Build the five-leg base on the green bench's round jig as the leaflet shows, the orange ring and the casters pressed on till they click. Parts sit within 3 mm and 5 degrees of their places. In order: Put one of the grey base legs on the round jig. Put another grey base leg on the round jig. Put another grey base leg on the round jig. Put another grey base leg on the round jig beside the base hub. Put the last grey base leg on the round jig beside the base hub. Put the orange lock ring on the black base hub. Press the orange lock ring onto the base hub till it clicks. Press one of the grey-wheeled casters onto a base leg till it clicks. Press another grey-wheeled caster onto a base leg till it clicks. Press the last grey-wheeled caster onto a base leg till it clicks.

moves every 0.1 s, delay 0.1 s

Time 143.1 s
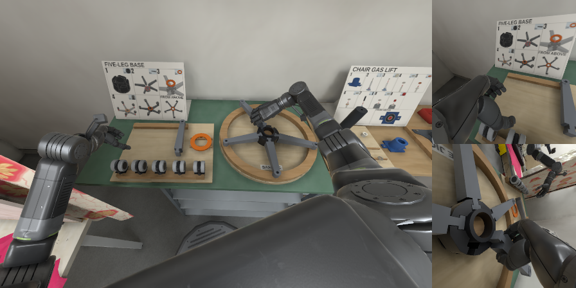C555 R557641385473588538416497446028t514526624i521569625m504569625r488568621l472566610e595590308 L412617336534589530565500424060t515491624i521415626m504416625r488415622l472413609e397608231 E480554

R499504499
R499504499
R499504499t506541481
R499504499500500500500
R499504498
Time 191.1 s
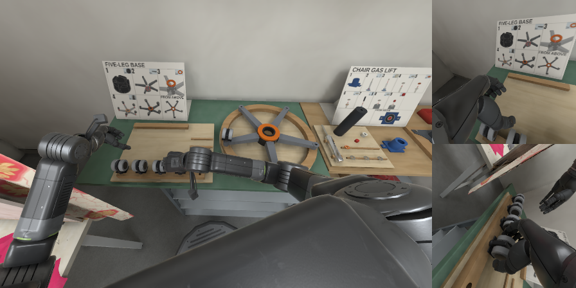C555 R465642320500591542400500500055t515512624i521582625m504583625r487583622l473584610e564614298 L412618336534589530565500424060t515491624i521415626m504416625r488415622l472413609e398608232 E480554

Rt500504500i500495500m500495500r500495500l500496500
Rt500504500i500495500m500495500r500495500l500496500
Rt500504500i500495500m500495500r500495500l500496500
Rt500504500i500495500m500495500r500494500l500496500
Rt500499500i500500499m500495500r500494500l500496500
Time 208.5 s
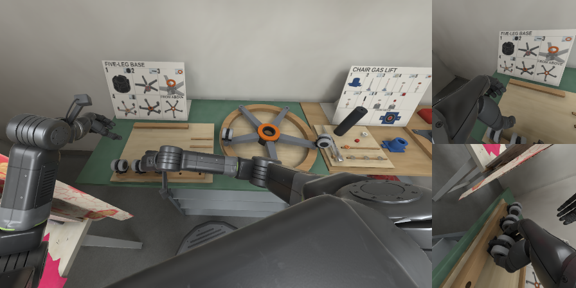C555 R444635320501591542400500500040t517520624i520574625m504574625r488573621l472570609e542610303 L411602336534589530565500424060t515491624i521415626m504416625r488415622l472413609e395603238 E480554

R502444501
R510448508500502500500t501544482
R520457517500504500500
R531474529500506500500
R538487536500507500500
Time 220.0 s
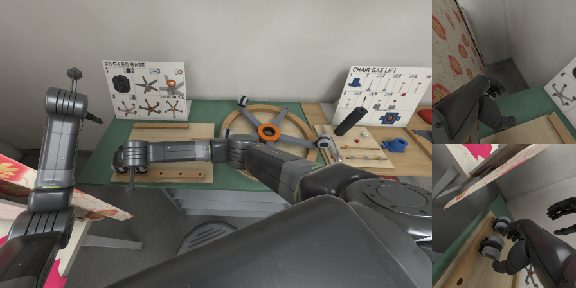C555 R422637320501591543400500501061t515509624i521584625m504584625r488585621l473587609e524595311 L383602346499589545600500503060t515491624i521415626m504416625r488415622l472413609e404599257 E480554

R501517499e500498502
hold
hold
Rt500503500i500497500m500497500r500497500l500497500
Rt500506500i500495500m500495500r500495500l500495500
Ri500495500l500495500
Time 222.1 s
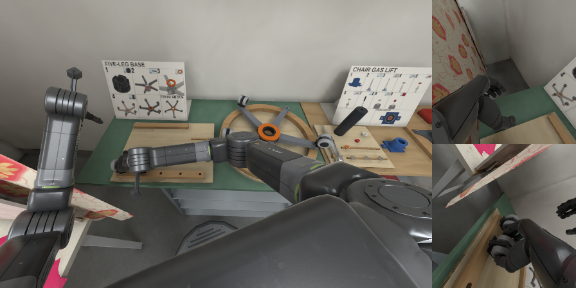C555 R422640320501591542400501501040t516520624i522574625m504574625r487574621l473570609e524592313 L383602346499589545600500503060t515491624i521415626m504416625r488415622l472413609e404599257 E480554

R501447500e497470517
R503445501e497474514
R510448507e504476515
R519458515500501500500
R530473526500502500500
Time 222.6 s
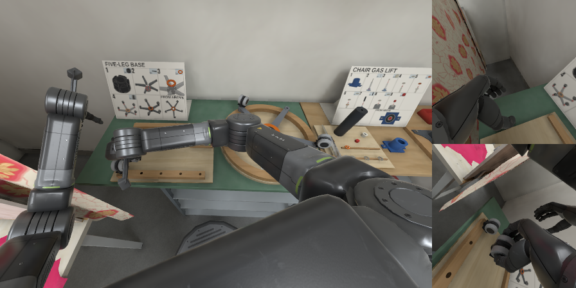C555 R425617322500591543400500501040t516520624i522574625m504574625r487574621l473570609e526579321 L383602346499589545600500503060t515491624i521415626m504416625r488415622l472413609e404599257 E480554

R539486534500503500500
R544496538
R545500538500502500500e544503508
R544502537500503500500t502544482r501494499
R543502537
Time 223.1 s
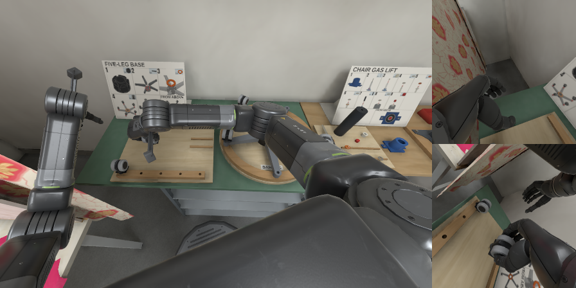C555 R446612341502591542400500505040t516520624i522574625m504574625r488574621l473570609e546579326 L383602346499589545600500503060t515491624i521415626m504416625r488415622l472413609e404599256 E480554

R543502537500503500500
R544502538
R544502537500503500500
R544501538
R543502537500502500500
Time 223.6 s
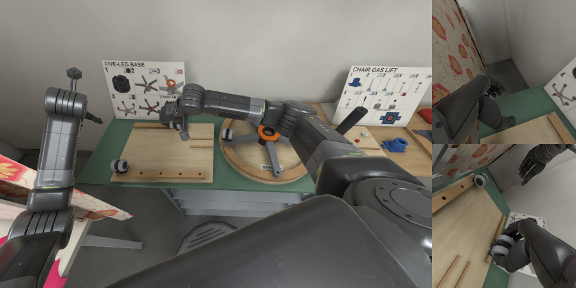C555 R468614361504591542400500510040t516520624i522574625m504574625r488574621l473570609e567577326 L383602346499589545600500503060t515491624i521415626m504416625r488415622l472413609e403599256 E480554

R543502538500503499500
R543504537500503499500
R543504537500503500500
R543507537e523493495
R541507535500502500500e518493496
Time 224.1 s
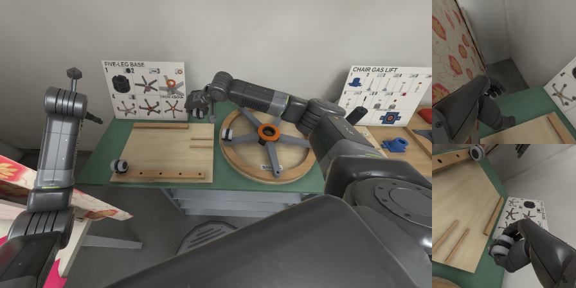C555 R490617380506591542401500514040t516520624i522574625m504574625r488574622l473570609e580574324 L383602346499589545600500503060t515491624i521415626m504416625r488415622l472413609e403599256 E480554

R535507530501502500500e513496496
R526507522500502500500
R514504512
R505500504
R500498499501500500500t501544482
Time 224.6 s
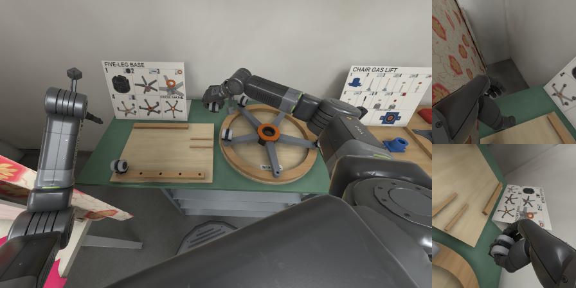C555 R501620390507591541401500516040t516520624i522574625m504574625r488574622l473570609e584573323 L383602346498589545600500503060t515491624i521415626m504416625r488415622l472413609e403599256 E480554

hold
hold
B499498500
B496490499
B492480499
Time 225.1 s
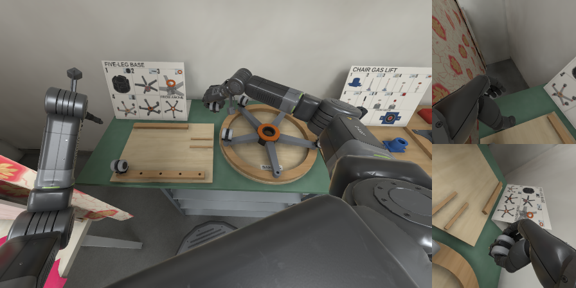C555 R501620390507591542401500516040t515520624i522574625m504574625r488574622l473570609e586573322 L383603346499589545600500503060t515491624i521415626m504416625r488415622l472413609e405599256 E480554

B488470499
B485461498
B482453497
B479447497
B478444497
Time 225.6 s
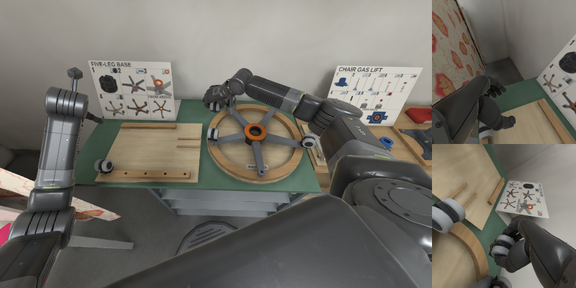C555 R502620390507591542401500516040t515520624i522574625m504574625r488574622l473570609e588573322 L384602346499589545600500503060t515491624i521415626m504416625r488415622l472413609e407599256 E480554

B477441497
B476440497
B477442497
B478445497
B480450497
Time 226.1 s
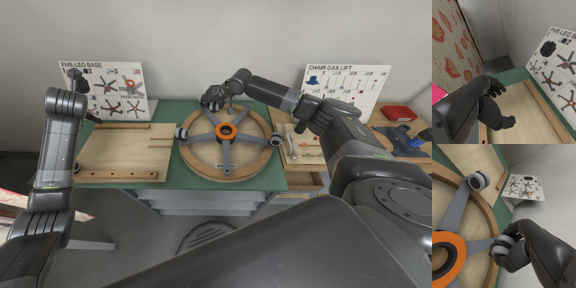C555 R501620390507591542401500516040t515520624i522574625m504574625r488574622l473570609e587573322 L383602346498589545600500503060t515491624i521415626m504416625r488415622l472413609e406599256 E480554

B483457498
B487465498
B490474499
B494484499
hold
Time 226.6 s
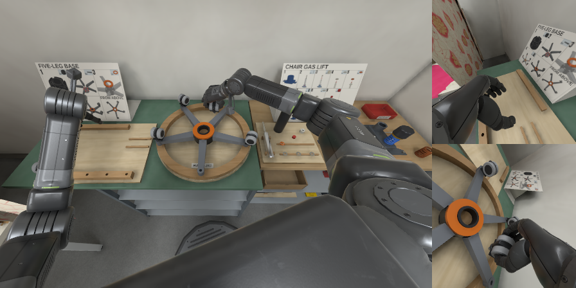C555 R500620391507591542401500516040t515520624i522574625m504574625r488574622l473570609e582573323 L382602346498589545600500503060t515491624i521415626m504416625r488415622l472413609e402599256 E480554

hold
B500500500
E510499
E535496
E567492
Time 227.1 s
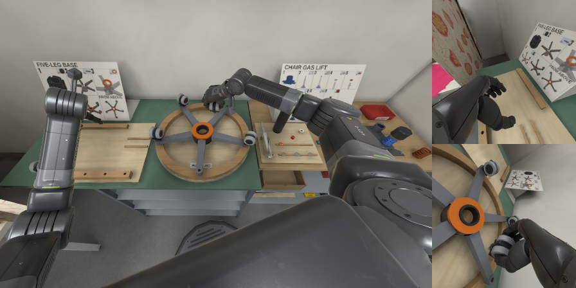C555 R505620390508591542402500518040t515520624i522574625m504574625r488574622l473570609e587573321 L386603349500589545600500501060t515491624i521415626m504416625r488415622l472413609e405599258 E481554

E591489
E596489
E579491
E548494
hold
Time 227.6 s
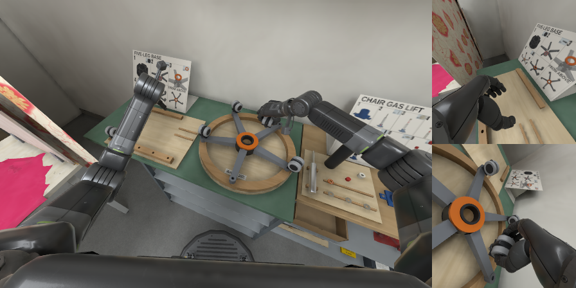C552 R574621373525591534419500558040t515520624i522574625m504574625r488574622l473570609e618574276 L448604386519589541591500458060t515491624i521415626m504416625r488415622l472413609e427600297 E506551

hold
hold
hold
hold
hold
R517499506
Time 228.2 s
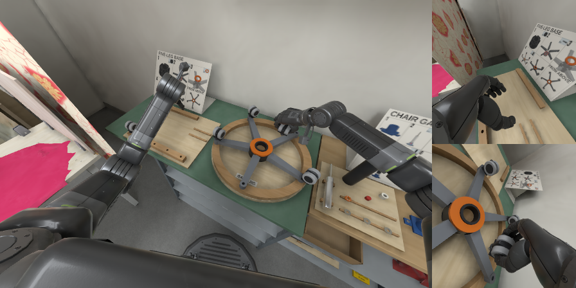C551 R580621370526591533422500562040t515520624i522574625m504574625r488574622l473570609e620575270 L456604389521589540589500454060t515491624i521415626m504416625r488415622l472413609e430600300 E509550

R534500513t503544482r501493498
R547502519500501500500
R548505520
R543507517
R533507513
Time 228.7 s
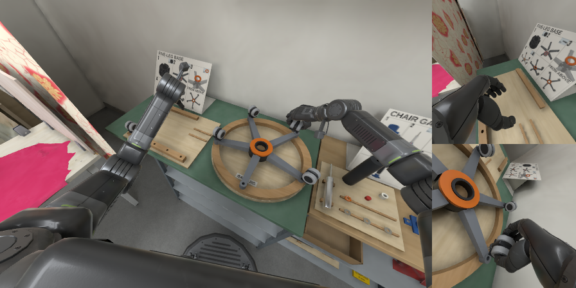C551 R601624379526591532422500563040t515520624i522574625m505574625r489574621l473570609e617574273 L456604389521589540589500454060t515491624i521415626m504416625r488415622l472413609e430600300 E509550

R517504506
hold
hold
R499498499
hold
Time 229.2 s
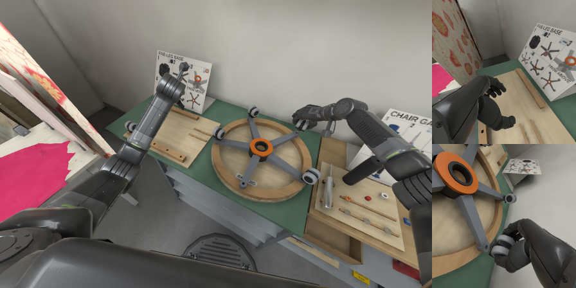C551 R606625381527591533422500563040t515520624i522574625m505574625r489574621l473570609e616575275 L456604389521589540589500454060t515491624i521415626m504416625r488415622l472413609e430600300 E509550

R498501500500501499500
R496504500499501499500
R495506500499500499500
R497507500
R500505501500500499500
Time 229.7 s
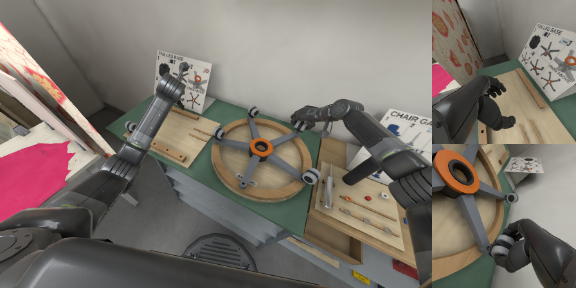C551 R605628381528591532422502563040t515520624i522574625m505574625r489574621l473570609e615576276 L456604389521589540589500454060t515491624i521415626m504416625r488415622l472413609e430600300 E509550

R503501503
R505499505
R506499507
R506501507
R505502507
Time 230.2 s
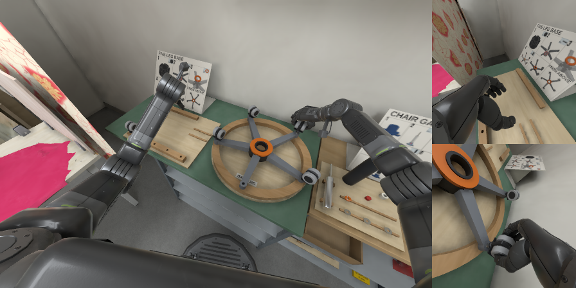C551 R608629384528591531423502563040t515520624i522574625m505574625r489574621l473570609e611576279 L456604389521589540589500454060t515491624i521415626m504416625r488415622l472413609e430600300 E509550

R504503504
R501505500
R500506498t504544482i498474492r500493499
R499507497
R499507498
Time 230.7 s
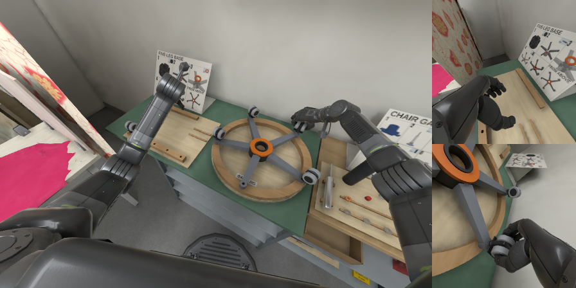C551 R609633385528591532423502563040t516520624i520574625m504574625r488574621l473570609e609577281 L456604388521589540589500454060t515491624i521415626m504416625r488415622l472413609e430600300 E509550

R500510498498500500500
R500513497497500500500
R499517496496499499500
R500519495
R502521496496500500500
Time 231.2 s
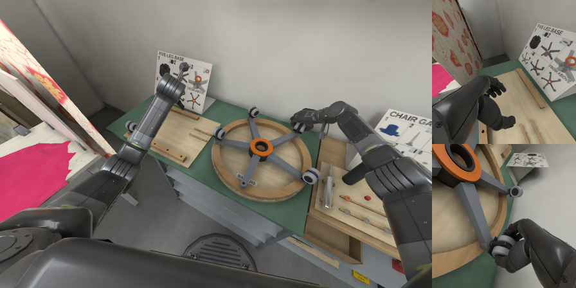C551 R609634387529591531422503563040t513519624i519574625m504574625r488574621l473570609e607577284 L456604389521589540589500454060t515491624i521415626m504416625r488415622l472413609e431600301 E509550

R502517496497500500500
R502509496498500500500
R503505497499500500500t508545482r500494499
hold
hold
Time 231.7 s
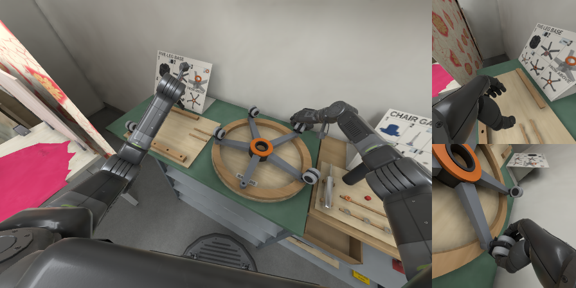C551 R609634386528591531422503563040t513519624i519574625m504574625r488574621l473570609e607577282 L456604389521589540589500454060t515491624i521415626m504416625r488415622l472413609e430600301 E509550

R501506497
hold
R501505497
R501502497
R500500497 L498500500
L483504501
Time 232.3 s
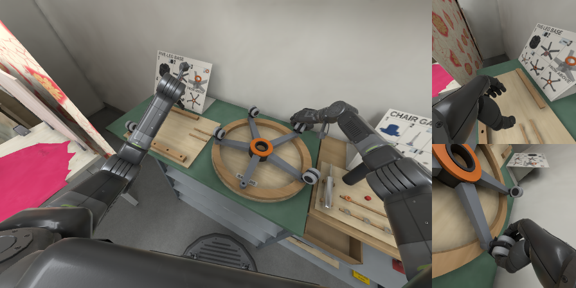C551 R609634386529591531422503563040t514519624i519574625m504574625r488574621l473570609e607577282 L456604389521589540589500454060t515491624i521415626m504416625r488415622l472413609e430600301 E509550

R500501498500500500500 L467510503
R500503498 L453514504
R500505499t502535489i501481496m500490498r500496499 L448517505
R500506499t501512498i500493499m500497499r500499500 L446518506e470500485
Rt500499500i500501500m500501500r500501500l500501500 L446518507e471498486
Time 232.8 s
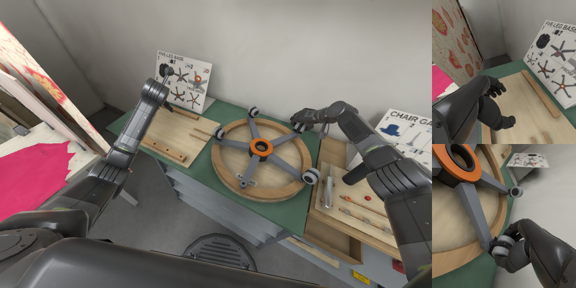C551 R609634386529591531422503563040t513519624i520574625m504574625r488574621l473570609e607577283 L437610391521589540589500454060t515491624i521415626m504416625r488415622l472413609e418602294 E509550

Rt501499500i499501500m500501500r500501500l500502500 L447517507e474497486
R501504498t501499500i500502500m500502500r500502500l500503500 L447517506
R500499498t501499500i500502500m500502500r500503500l500503500 L447517505500501500500
R500493498t501495500i500506500m500506500r500506500l500507500 L447516505
R500481498t502489499i501511500m500511500r500510500l500514500e507490499 L447516505501500500500
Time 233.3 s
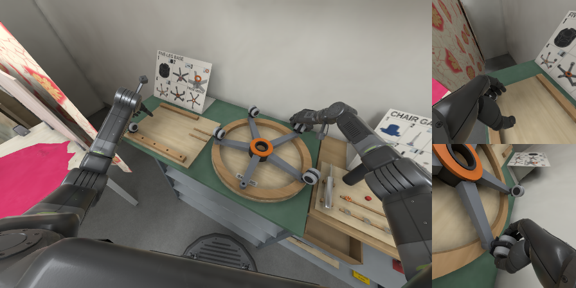C551 R609635385529591530422503563048t514515624i519578625m504578625r488578622l472574609e607577282 L406621395522589539588499453060t515491624i521415626m504416625r488415622l472413609e406599288 E509550

R500468499t501488500i501513500m500513500r500512500l500516500e511484498 L448516505
R500457499t501493500i501508500m500508500r500508500 L457514504
R500457498i501502500m500502500 L467510503
R501470498 L482504502
R502488498 L494500500
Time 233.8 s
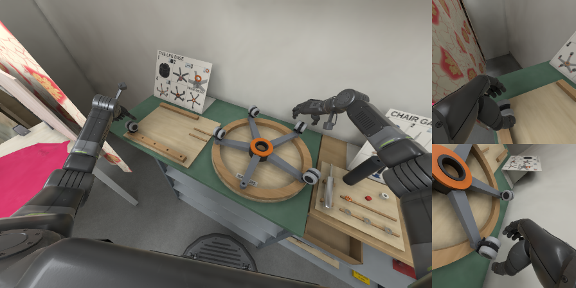C551 R609618385529591531422503563070t515505624i521589625m504589625r488589622l472590609e613569280 L387627397522589540588499453060t515491624i521415626m504416625r488415622l472413609e402596287 E509550

L501499499
R501499499
hold
hold
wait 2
L502513498
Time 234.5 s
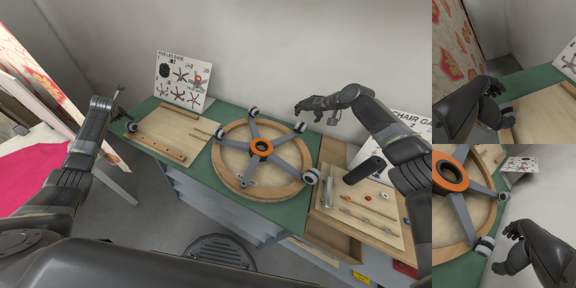C551 R609617385529591530422503563069t515505624i521588625m504588625r488589622l472590609e613569280 L386628397521589540588500453060t515491624i521415626m504416625r488415622l472413609e402596287 E509550

L503527497500501500500
L503533497
L501527498
L501516499
L500505499
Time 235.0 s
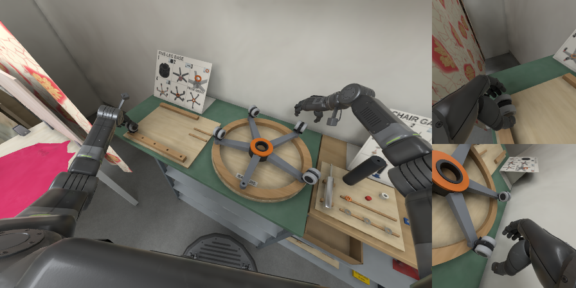C551 R609617385529591530422503563069t515505624i521588625m504588625r488589622l472590609e613569280 L387640396522589540588500452060t515491624i521415626m504416625r488415622l472413609e405600286 E509550

hold
Lt500496500i500502500m500503500r500503500l500502500
Lt500494500i500504500m500505500r500505500l500504500
Li500504500m500505500
Lt500496500i500505500m500505500r500505500l500504500
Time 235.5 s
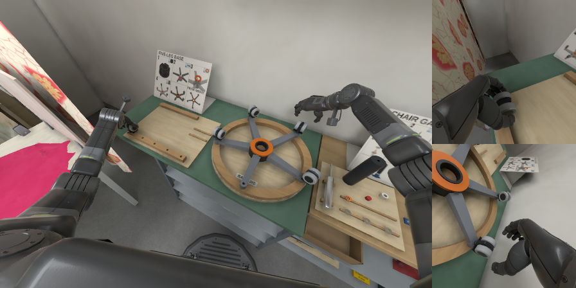C551 R609617385529591530422503563069t515505624i521588625m504588625r488589622l472590609e613569280 L387641397522589540588500453052t515486624i521419626m504420626r488419622l472417610e405600286 E509550

Lt500496500i500505500m500505500r500505500l500504500
Li500505500m500505500r500505500l500504500
Lt500496500i500506500m500505500r500505500l500504500
Lt500501500i500506500m500501500r500505500l500504500
Li500501500m500501500r500501500l500504500
